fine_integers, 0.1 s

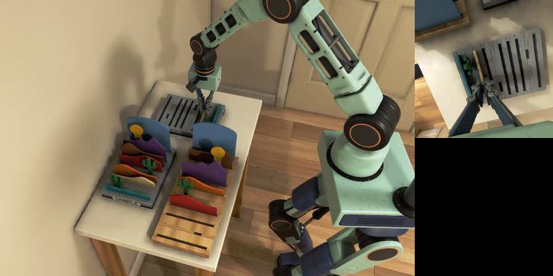R 445 -308 849, 0 1 -100, 97 -25 0, 5. Base. Camera 414 662 1823, 1 -65 -76, -100 -3 0
44518,-30799,84904,-24750,-19230,-92,489,0,0,0

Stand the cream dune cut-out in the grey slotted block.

44618,-30796,84804,-24747,-19227,-112,1889,-1,3,0
